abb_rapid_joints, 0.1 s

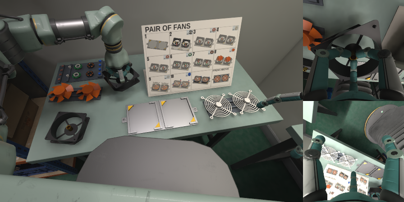R joints 111 81 -92 138 -117 124 91, 297 -356 195, 0 0 -100, -24 97 0, 142, tips 0 -82 147, 71 41 147, -71 41 147. L joints 93 34 -98 92 -119 100 -10, 536 177 85, 1 0 -100, 79 -61 0, 14, tips 0 15 132, 14 -7 132, -13 -7 132. Torso joints 321. Base. Camera 97 5 545, 57 5 -82, 8 -100 0
T_ROB_R: MoveAbsJ [110.8,80.5,-91.8,137.5,-117.4,124.2,91.3], vmax, fine, tool0;
T_ROB_R: g_MoveTo 142.1;
T_ROB_R: Set_thumb [0.0,-81.8,146.7];
T_ROB_R: Set_index [70.7,40.8,146.7];
T_ROB_R: Set_middle [-70.7,40.8,146.7];
T_ROB_L: MoveAbsJ [92.6,33.9,-98.3,92.5,-119.4,99.8,-10.1], vmax, fine, tool0;
T_ROB_L: g_MoveTo 14.1;
T_ROB_L: Set_thumb [0.0,14.9,132.4];
T_ROB_L: Set_index [13.6,-7.2,132.0];
T_ROB_L: Set_middle [-13.1,-7.1,131.8];
Set_torso [321.3];
Set_base [0.0,0.0,0.0];

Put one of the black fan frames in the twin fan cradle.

T_ROB_R: MoveAbsJ [110.9,80.5,-91.7,137.4,-117.4,124.3,91.2], vmax, fine, tool0;
T_ROB_L: MoveAbsJ [90.5,34.9,-94.8,105.1,-123.3,103.7,14.1], vmax, fine, tool0;
T_ROB_L: g_MoveTo 0.0;
T_ROB_L: Set_thumb [0.0,13.3,131.5];
T_ROB_L: Set_index [11.4,-5.9,130.4];
T_ROB_L: Set_middle [-11.1,-5.6,130.3];
